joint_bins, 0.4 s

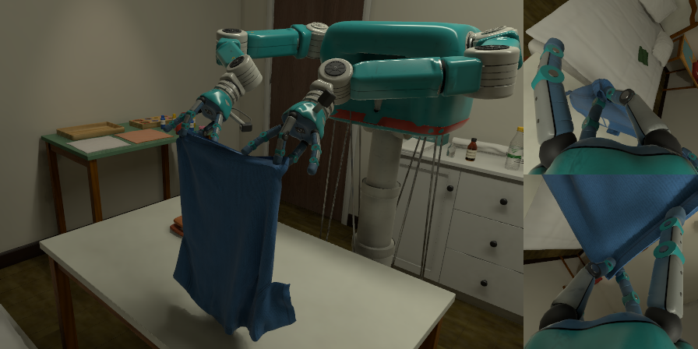R joints 80 38 -80 81 34 -58 78, 686 -142 427, 82 1 -58, 58 3 82, 0, tips 0 0 124, 83 0 119, 0 11 127, -75 0 122. L joints 79 33 -75 76 -146 62 76, 697 126 435, 81 2 -58, 58 1 81, 0, tips 0 -5 121, 76 0 122, 0 -12 127, -76 0 122. Torso joints 666. Base. Camera 1244 586 655, -70 -63 -33, -68 73 3

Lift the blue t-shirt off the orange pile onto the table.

129 132 120 140 132 126 136 0 128 128 128 128 128 128 128 128 128 128 128 128 126 132 123 141 130 133 136 0 128 128 128 128 128 128 128 128 128 128 128 128 121 128 128 128
